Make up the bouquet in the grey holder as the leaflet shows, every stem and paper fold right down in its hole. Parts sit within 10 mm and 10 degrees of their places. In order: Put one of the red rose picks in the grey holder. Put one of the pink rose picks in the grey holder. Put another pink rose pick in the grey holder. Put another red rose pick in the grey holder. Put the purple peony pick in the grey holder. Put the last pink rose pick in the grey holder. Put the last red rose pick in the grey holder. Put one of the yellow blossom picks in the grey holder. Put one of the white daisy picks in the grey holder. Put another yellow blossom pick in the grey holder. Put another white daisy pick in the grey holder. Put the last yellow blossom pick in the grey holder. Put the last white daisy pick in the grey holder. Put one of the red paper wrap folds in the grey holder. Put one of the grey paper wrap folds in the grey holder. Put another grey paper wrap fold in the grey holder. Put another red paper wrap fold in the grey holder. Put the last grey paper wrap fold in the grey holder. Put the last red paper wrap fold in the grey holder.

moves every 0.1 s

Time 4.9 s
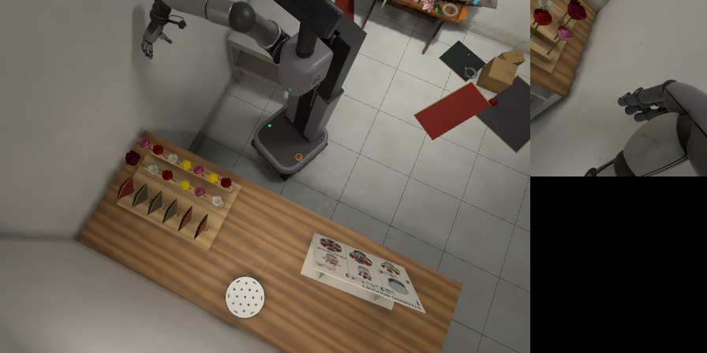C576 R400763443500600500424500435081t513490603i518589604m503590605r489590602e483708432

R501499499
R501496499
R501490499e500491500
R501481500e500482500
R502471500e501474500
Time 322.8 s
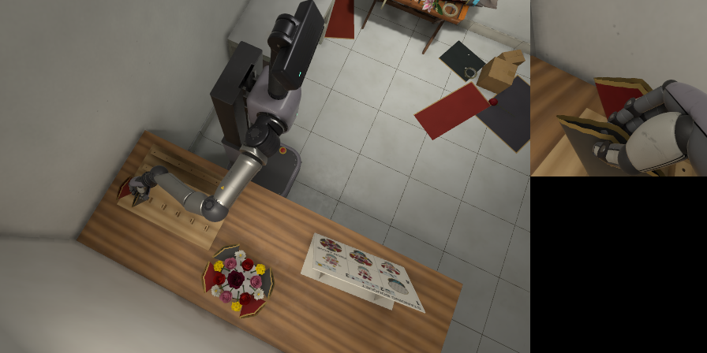C576 R369817309477584451410500543005t513527604i518545605m503544605r489543603e461755287

R502496500t506542473i498477486r502492496
R502492500i498476486m502488493
R502486500
R502478501
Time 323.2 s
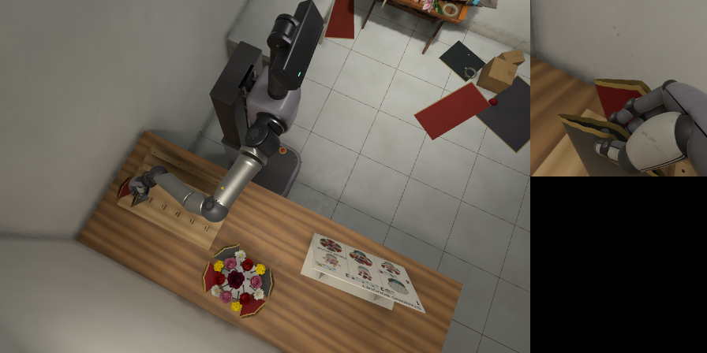C576 R369816309477584451410500543004t513528604i518545605m502544604r490542602e461754286

R502475501i498475485r501493496
R502472500
R502475500
R501480501r500495498
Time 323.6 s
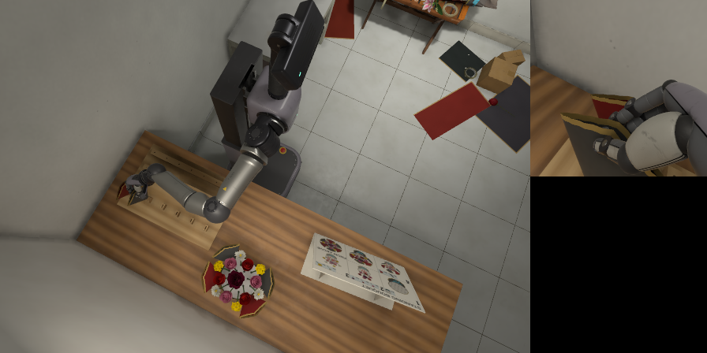C576 R369808309477584451410500543003t515529604i518546605m503543604r490540601e463752285

R501487501
R501493501
Rt503540475i498473484
hold
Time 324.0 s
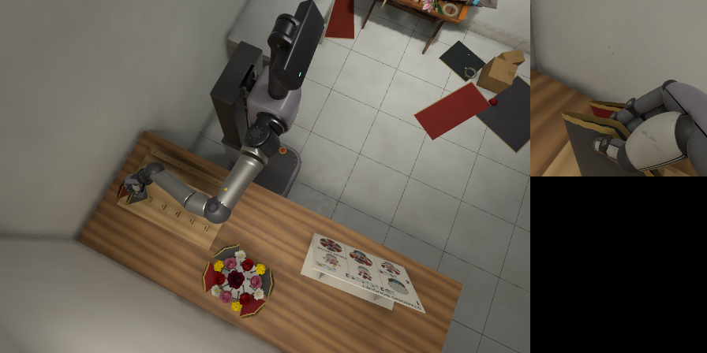C576 R369805309477584451410501543003t516529604i517546605m503543604r489540601e463752285

hold
R502488498
R503477495
R506465486t502540475i498472483
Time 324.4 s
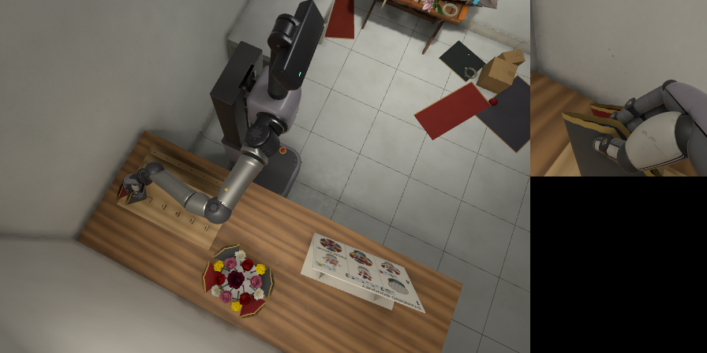C576 R369803308477584451410500543003t516529604i517546605m503543604r489540601e464751284

R510458476
R515454462e531479486
R519454451
R523457444
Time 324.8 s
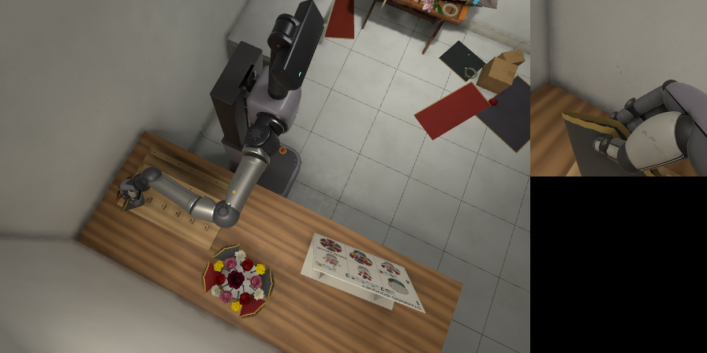C576 R373790298477584451410501543003t515529604i517546605m503543604r489540601e472746280

R526460440t501540475
R530464438500500500500
R533466438
R535468439498497500500
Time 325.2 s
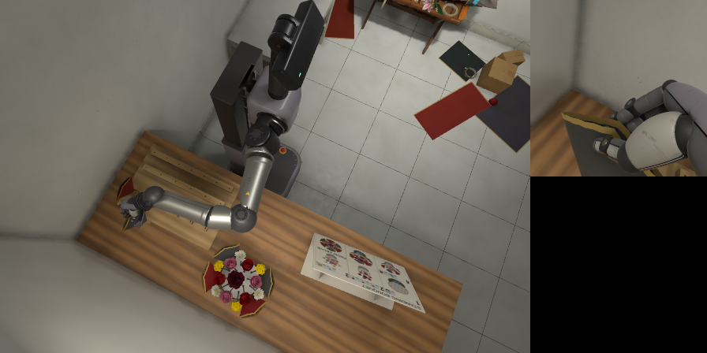C576 R381778279477584451410501544003t515529604i517546605m503543604r489540601e486738277

R536469439496493500500
R536470439494488500500
R536470440492484501500
R537472442490481501500t500539475i498472482
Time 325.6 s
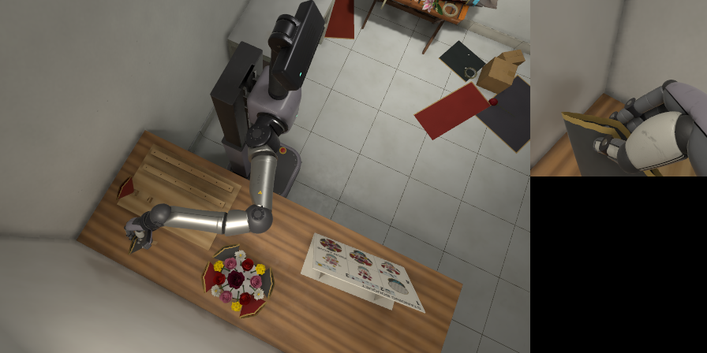C576 R392769259482582445406502534003t515529604i517546605m503543604r489540601e497734276

R538473443489479501500
R537475447489477502500
R537477450489476502500
R535480454489476503500
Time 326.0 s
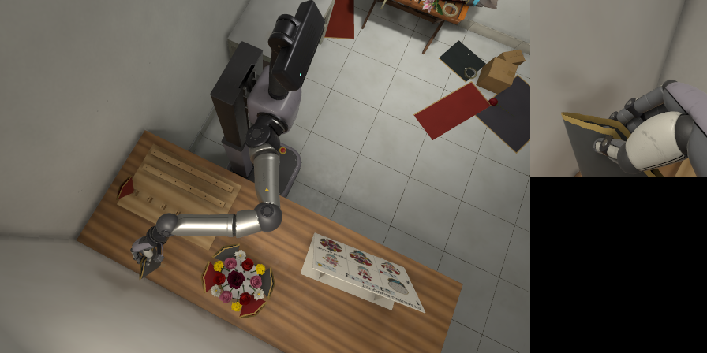C576 R404761241495574433401503511003t514529604i517546605m503543604r489540601e504730278

R534482458489476503500e508494502
R534484460489475504500
R534486463490475505500
R534488464491475505500
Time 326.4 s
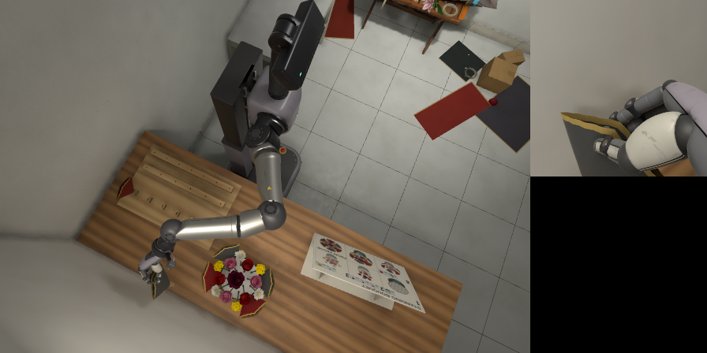C576 R415756227512567426401499484003t514529604i517546605m503543604r489540601e506728278

R534490466493475505500
R533492468494474506500
R533495470496474506500
R533499471498474506500t499539475i498472482
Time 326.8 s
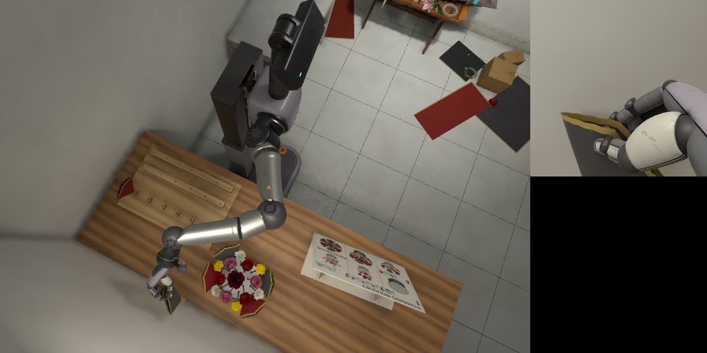C576 R426753217528563428410492457003t514529604i517546605m503543604r489540601e506727279

R533502472500474506500
R533506472503475505500e490508497
R532510473506475505500
R531516475510477504500
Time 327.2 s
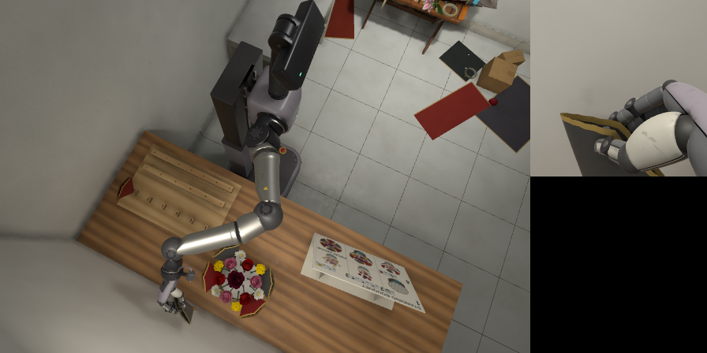C576 R437755208543567439426488434003t513529604i517546605m503544604r489541602e503728278

R531520476513478502500
R531527477517480501500
R532533477518481499500
R532541478519484498500
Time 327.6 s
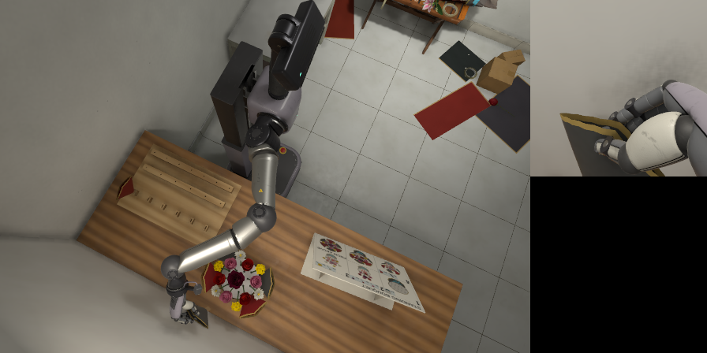C576 R447763201554575462443499418003t513529604i517546605m503544604r489541602e498732277

R532548481518486497500
R529551487515489497500
R524550494512492497500e488523496
R518544501509494497500
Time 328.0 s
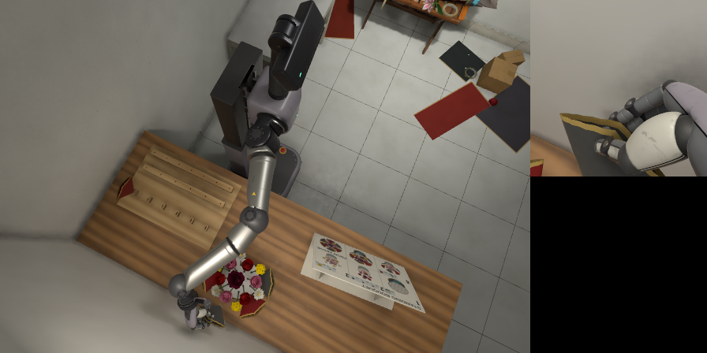C576 R456779196560578484455516412003t513529604i517546605m503544604r489541602e493738276

R512538506507496498500
R508529508
R505521508502499499500
R504513506
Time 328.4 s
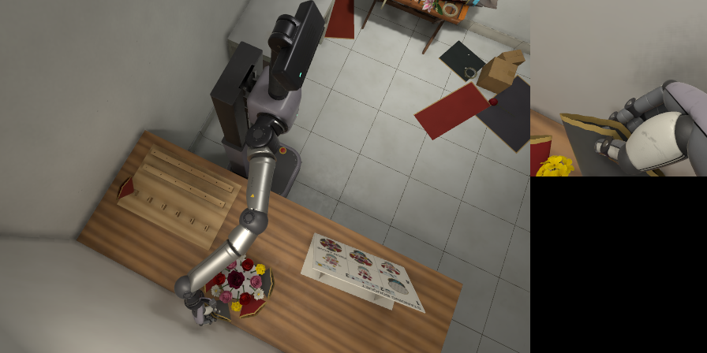C576 R459790198562578491459522412003t513529604i517546605m503544604r489541602e493741275

Rt499539476i498471481r502494497
hold
hold
hold
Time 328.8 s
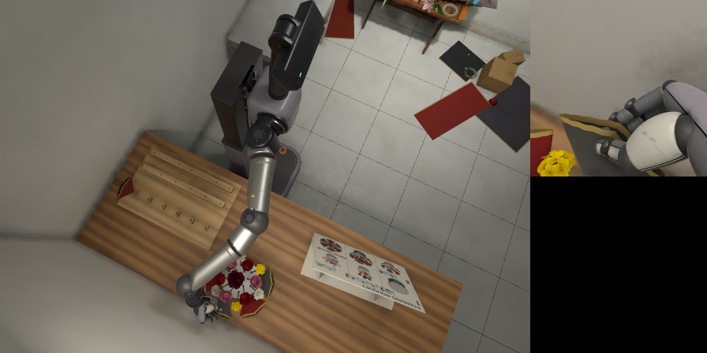C576 R460792198563578491459523412003t513529604i517545605m503544604r490541602e494741275

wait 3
R500498501
hold
hold
R500499501
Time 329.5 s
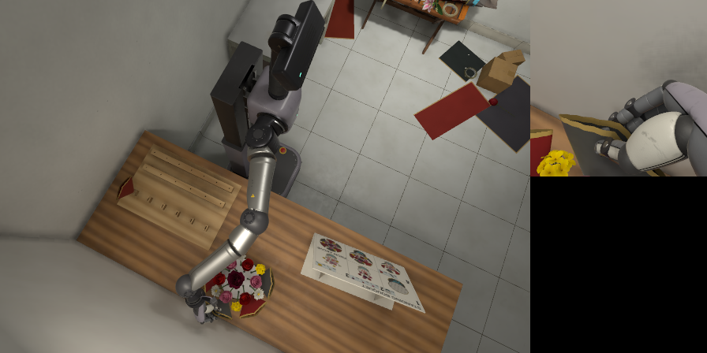C576 R460792198562578491459523412004t513529604i517545605m503544604r490541602e493741275

hold
hold
R501499505
R501500508
R501500508
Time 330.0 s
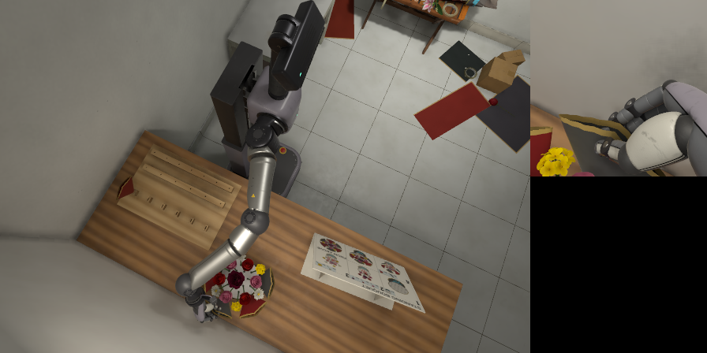C576 R460792200563577491459523412004t513529604i517545605m503544604r490541602e494741275

hold
R502503504
R502506503
R503508504
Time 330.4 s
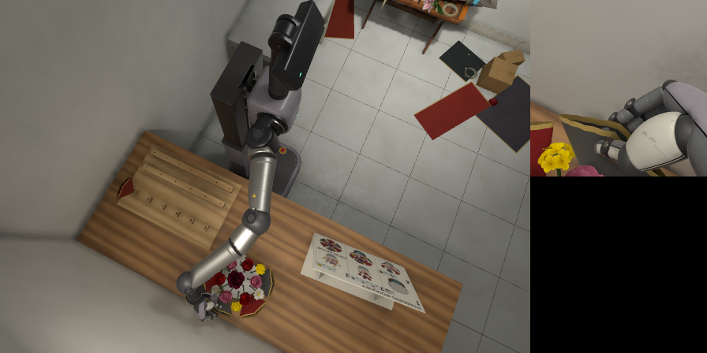C576 R460793201563577491459523412004t513529604i517545605m503544604r490542602e495741275

R503510504
R502514501
R500518498
R498521495t501540476m501489494r500495497
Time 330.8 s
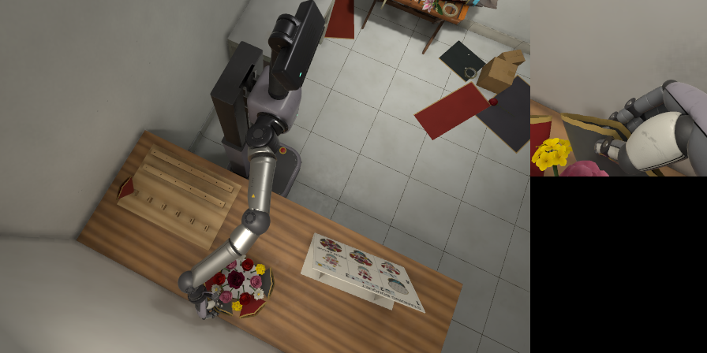C576 R460797200563577491459523412003t513529604i517546605m503543604r490540602e495742275

R499523495
R499521495m500491495r500497499
R500516497t498540475i498470480m498493496r500498500
hold
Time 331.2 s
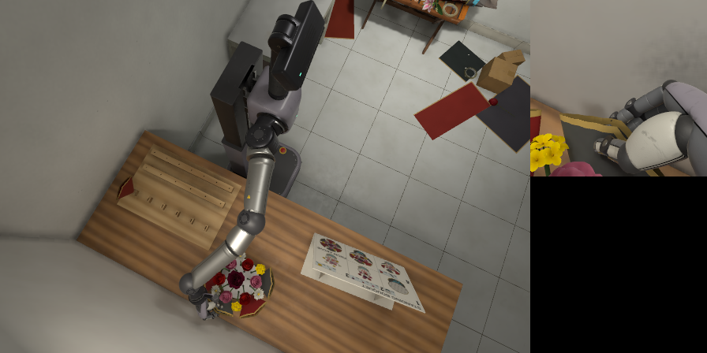C576 R459804199563577491459523412003t514529604i517546605m503543605r489540602e491745275

R501502500t499539476m502489494r501496498
R501500500499500501500
hold
R501500500t499539476m503488492
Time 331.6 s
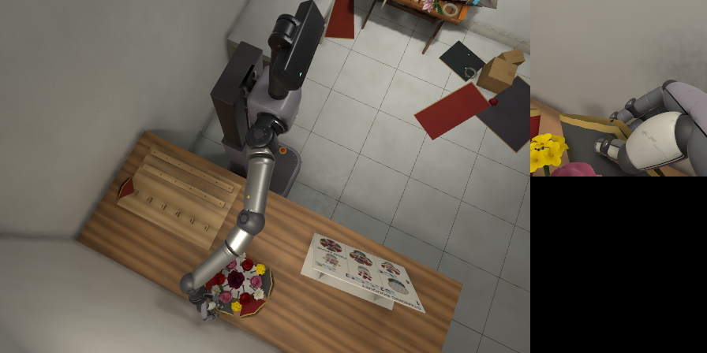C576 R460804199562578491459523412003t514529604i517546605m501543605r489540602e491745275

hold
Rt499530486i499476486m503490494r501497499
R500499501t498511496i500491496m499496498r500499500
R500499501500500500500t500499500i500501500m498500500r500501500
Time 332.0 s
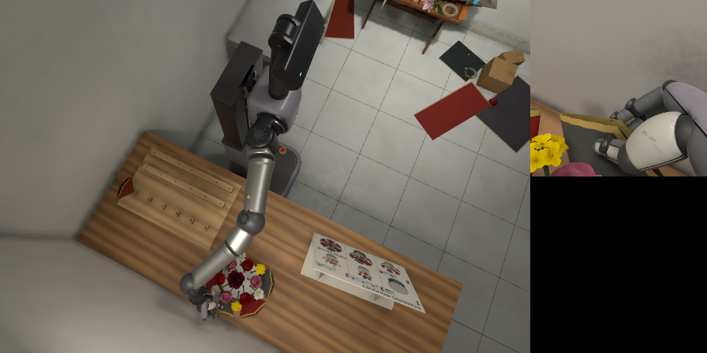C576 R460804199562578491459523412004t515528604i517547606m502543605r490540602e491745275

R499498501t499498500i500502500m499502500r500503500
R499497501t499497500i500503500m499504500r500505500
R497493501t499497500i500504500m499504500r500505500
R494489502t499489499i500512499m500515500r499515501
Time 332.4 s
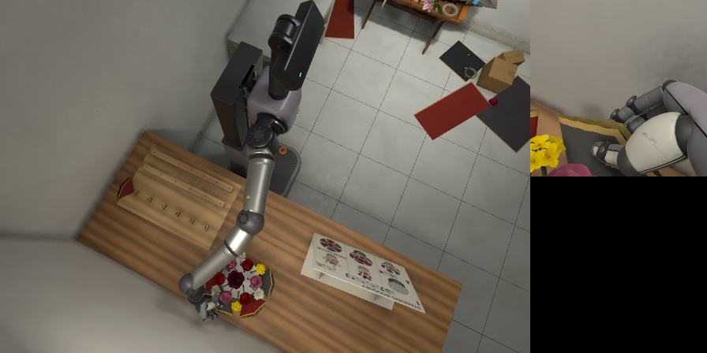C576 R459803199562578491459523412012t514525604i517551606m500547605r489545602e490745275

R488481502t499490500i500512500m500513500r499517501
R482474503t499493500i500509500m502511500
R477471508500502500500m502506500r501508499
R473471516501504501500
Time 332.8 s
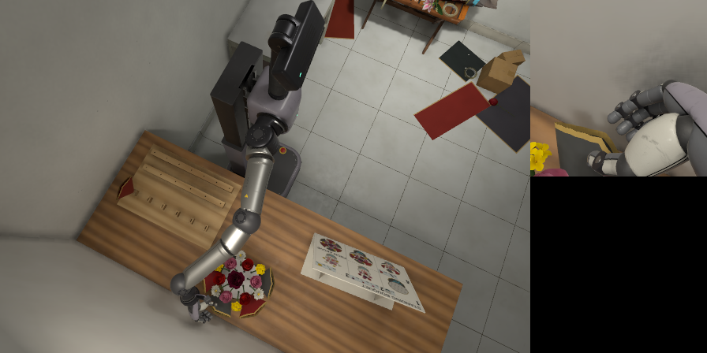C576 R453796200562578491458523412032t513516604i517561606m502561605r489561602e487744276

R468476529502506502500t500501500m501502500e501496500
R463480540502508502500r500501500e504496500
R458485548503511503500
R454488552504513503500
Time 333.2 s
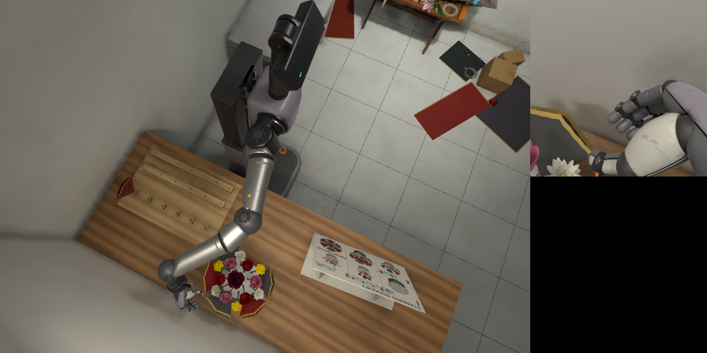C576 R440790211559580487449524417032t513517604i517562606m503562605r489562602e488742276

R451491554505516504500
R450493554506518504500
R449495552507521505500
R450495550507522506500
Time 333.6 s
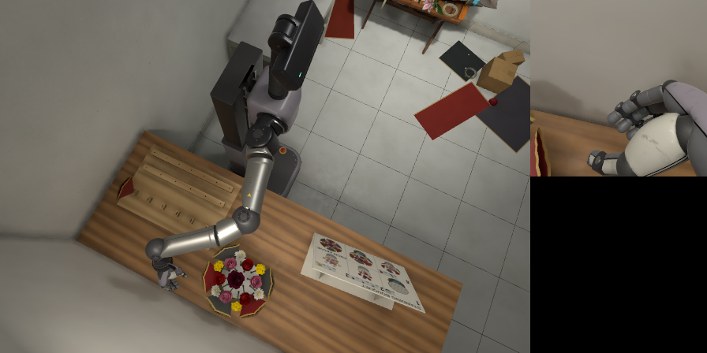C576 R424788228552583481433526431032t513517604i517562606m503562605r489562602e487742276

R451496548508523506500
R453496546508523506500
R455497545509523506500
R456497544509524506500
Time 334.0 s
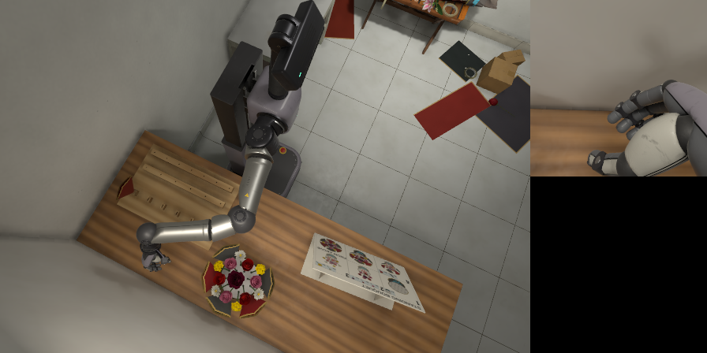C576 R408788242541588477416527453032t513517604i517562606m503562605r489562602e483743277

R458498544509523506500
R458498544509523507500
R459498546509523507500
R460498547509523507500
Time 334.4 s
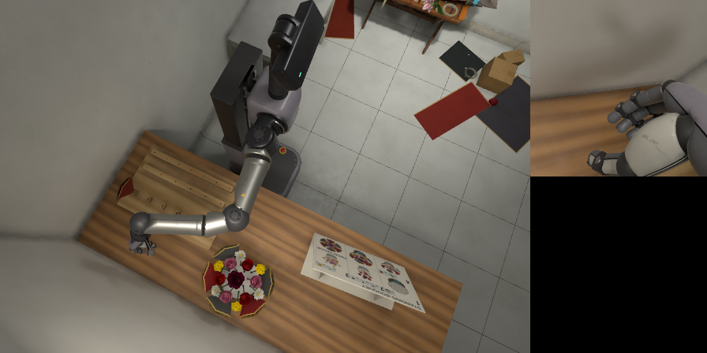C576 R394787256529593477405524478032t513517604i517562606m503562605r489562602e478745278

R460499550510523507500
R461500552510523507500
R460501555510522507500
R460502558510522507500
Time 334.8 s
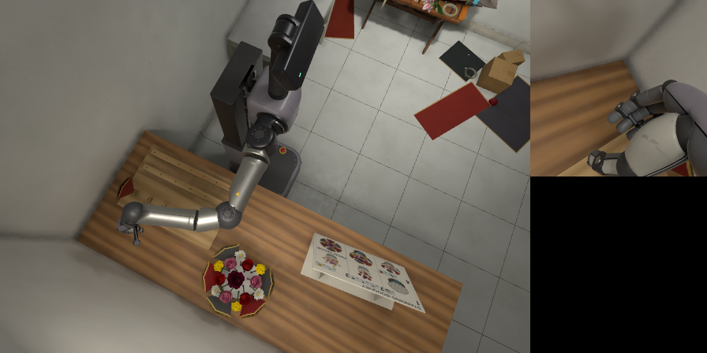C576 R381788272517597481402518504032t513517604i517562606m503562605r489562602e472747280

R461504560510520507500
R462505561509519507500
R462507562508517507500
R463510562508515506500
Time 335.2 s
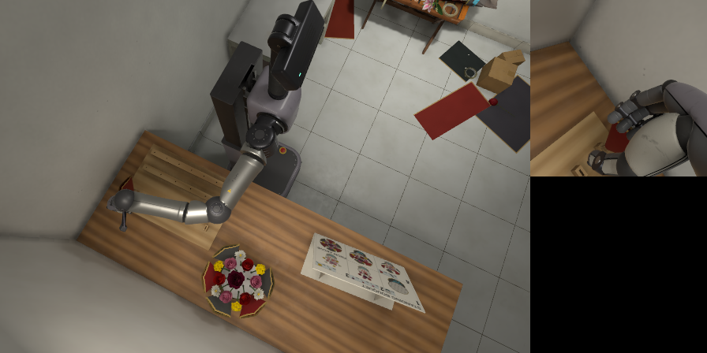C576 R368790291507599488404510526032t513517604i517562606m503562605r489562602e463750285

R463514561507514505500
R464518559506512505500
R468525553505511504500
R473531546504509504500
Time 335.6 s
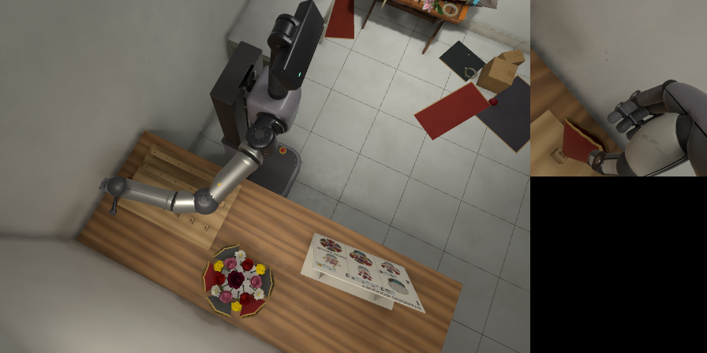C576 R356797309501600494408503539032t513517604i517562606m503562605r489562602e453752292

R482537533503507503500
R490540520
R497540510
R500536504501501501500
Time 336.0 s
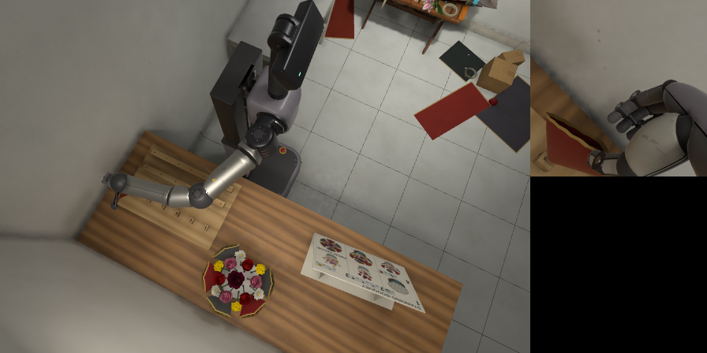C576 R352809316499600496410501543032t513517604i517562606m503562605r489562602e448756298

R501529501
R501521500
R501512500
hold
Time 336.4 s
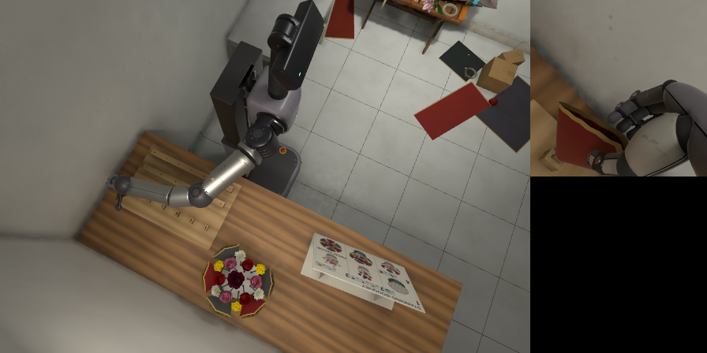C576 R352816316499600497410500544032t513517604i517562606m503562605r489562602e447758299

hold
R502500500
hold
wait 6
Rt500504500i500494499m501496500r500495500
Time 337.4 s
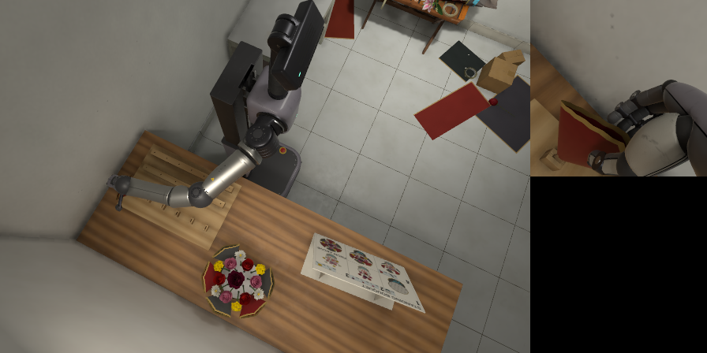C576 R352817316499600497410500544032t513517604i517562606m503562605r489562602e447759299

Ri500494499
Rt500504500i500495500m500496500
Rt500503500i500496500m500496500r500495500
Rt500503500m500496500r500496500
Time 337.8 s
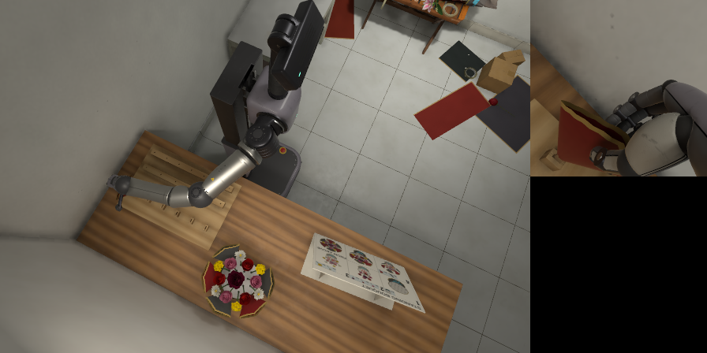C576 R352816316499600497410500544023t513521604i517556605m503557605r489557602e447759299

Rt499503500i500496500m500496500r500496500
Rt499503500i500496500m500496500r500495500
Rt500503500i500496500m500496500
Rt500503500i500496500m500496500r500495500
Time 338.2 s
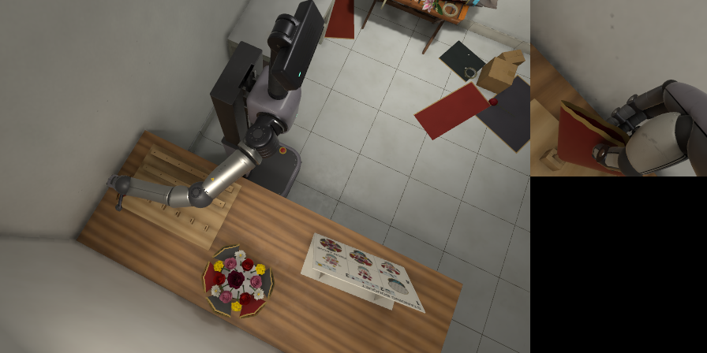C576 R352816316499600497410500544015t512525604i517551605m503553605r489551602e447759299

Rt500504500i500496500m500495500r500495500
Rt500504500i500496500m500495500r500495500
Rt500504500i500495500m500495500r500495500
Rt500499500i501500500m500495500r500495500
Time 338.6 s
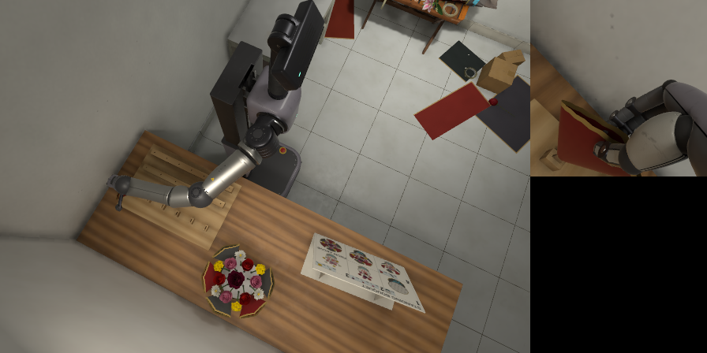C576 R352816316499600497410500544008t513527605i517548606m503547605r489546602e447759299

Ri500501500m500497500r500498500
R502499500t502518494i499490496m500496498r501498499
Rt504535483i498481491m500493495r501496498
Rt507544472i498475486m501489493r501494497
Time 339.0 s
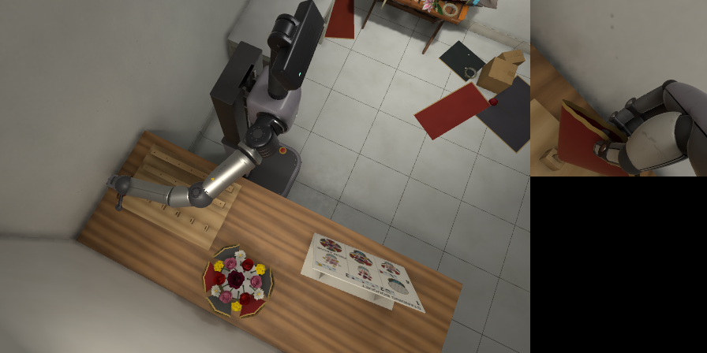C576 R352816316499600497410500544005t513528604i518546605m503546605r490544602e447759299

Rt506541473m501488493
R502496501t506541473i497474485
R502492501m499487493
R502486501
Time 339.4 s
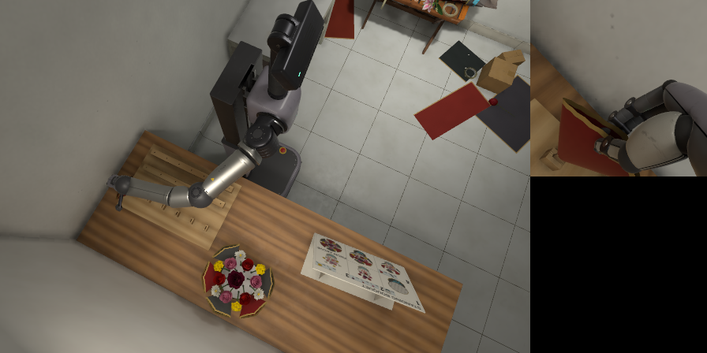C576 R352816316499600497410500544004t514530604i518546605m505546605r489544602e448758299

R502478501r501493497
R502474501
R502471500
R502474500
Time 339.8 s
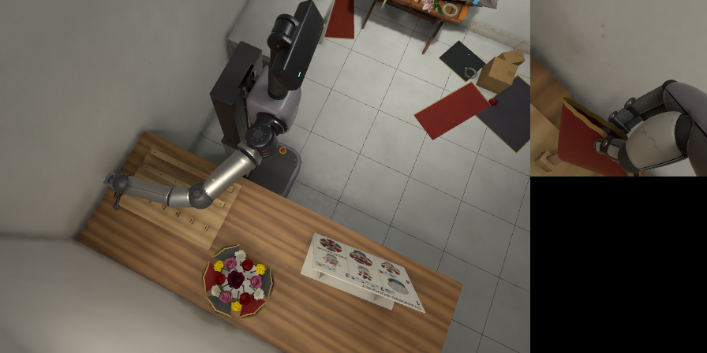C576 R352809316498600497410500543004t515529604i518546605m506545605r489542602e448756298

R502479501
R501487501
hold
hold
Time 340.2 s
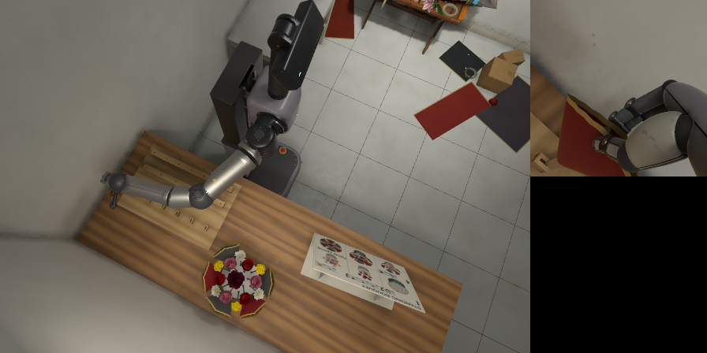C576 R352804316499600497410500544003t516530604i518547605m506544605r490541601e448755297

Rt502540473i498473484r501497499
hold
hold
R503489500500501500500
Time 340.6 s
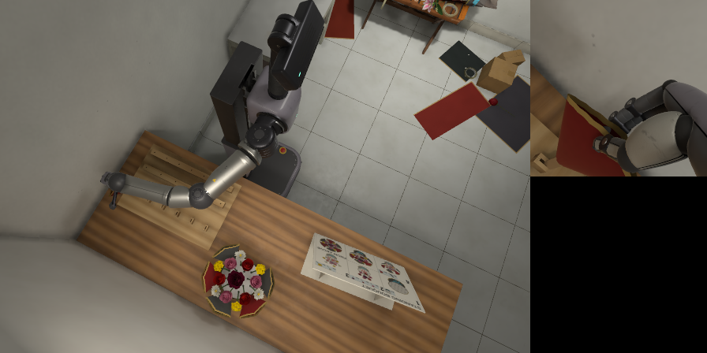C576 R352804316499600497410500544003t516530604i518547605m506544605r490541602e448755297

R505477499499502499500
R510463494499504498500e506494495
R516454490498505498500
R526449482498507497500
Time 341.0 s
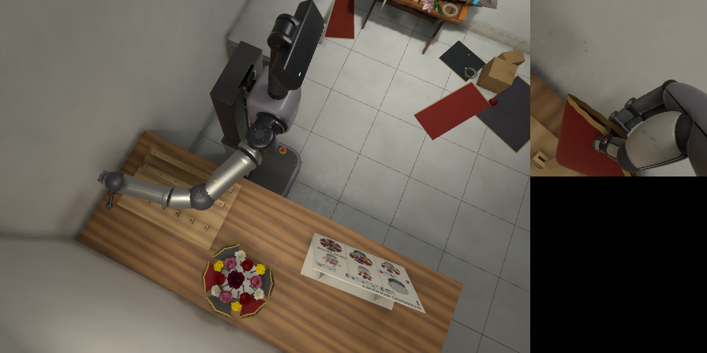C576 R354795315500600496412502547003t516530604i518547606m506544605r490541602e450753296

R537449476498508497500t501540474
R547453472498509496500
R555457471498510495500
R560463471498512494500
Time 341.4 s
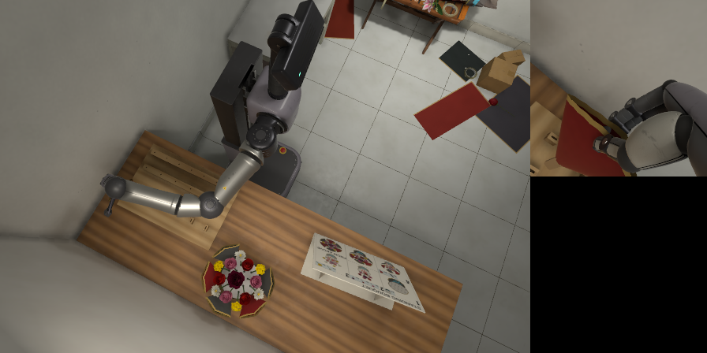C576 R367780306503600494416506554003t516530604i518547605m506544605r490541602e459749288

R564467473497513494500
R567470475497514493500
R568472477497515493500
R570474478497517493500e545496483
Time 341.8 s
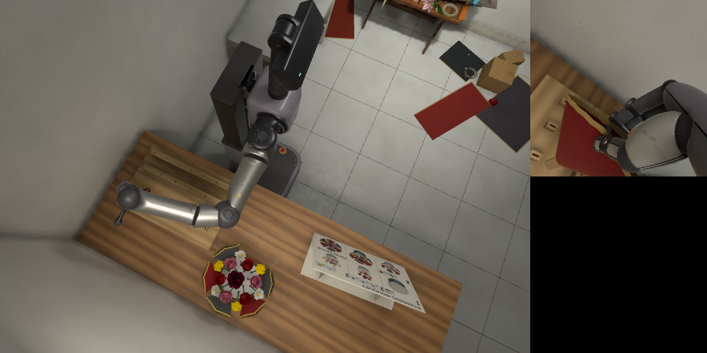C576 R387771298508599489426513566003t516530604i518547605m506544605r490541602e472748280

R570476479497518493500
R571477480497519493500t500540474
R572477481497520494500
R572477482498521494500
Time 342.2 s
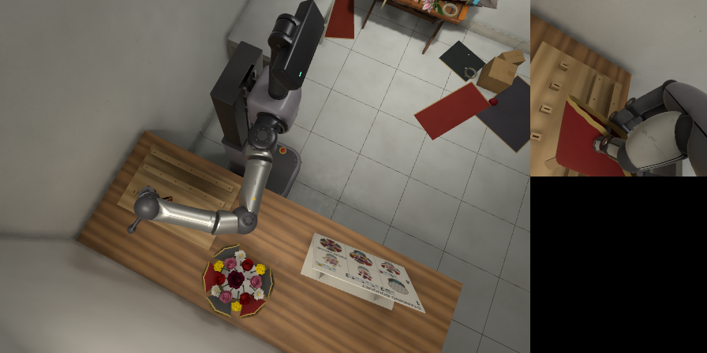C576 R409763291512598484441520578003t515530604i518547605m506545605r490541602e486747276

R573478482498522495500e544497495
R573479482497523495500e551488498
R573480482497524497500e556478502
R573480482497524498500e560473507
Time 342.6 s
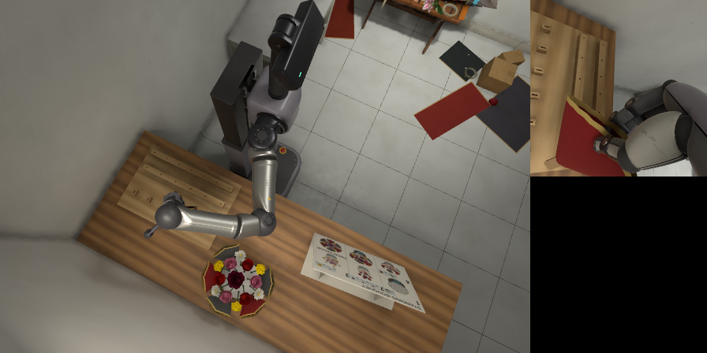C576 R431757285511597478463525589003t515530604i518547605m506545605r490541602e502745275

R573479482497524499500e563470513
R573480481496524501500e565469520
R572481481496524502500e564469526
R571483481496523504500e562473531
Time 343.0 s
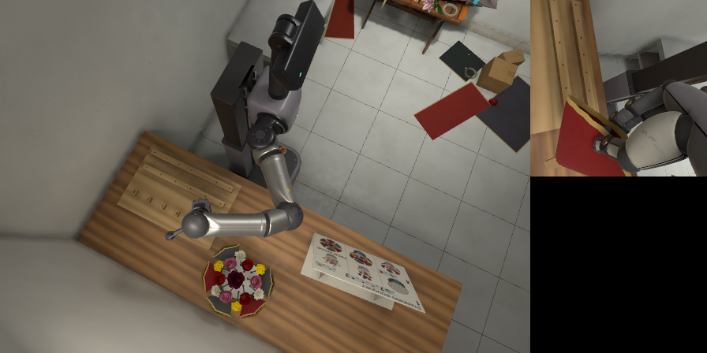C576 R453751278504596472487529595003t515530604i518547605m506545605r490541602e523736280

R570485482495522504500e560472538
R570488482495520505500e556473543
R571491483495519505500t499540474i497473484r501496498e552474548
R572497483495517505500e548482549
